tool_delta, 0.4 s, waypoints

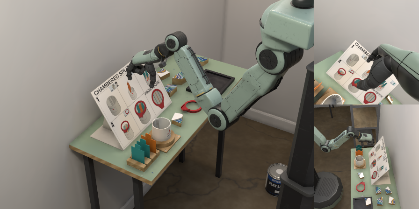R -95 1088 1644, -13 99 7, -91 -15 38, 55, tips 20 4 149, 20 104 150, 8 53 90, -13 48 80. Camera 1390, -1 60 80, 100 2 0

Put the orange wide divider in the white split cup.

R541466526482497452476t500517500i500482500m500500500r500500500
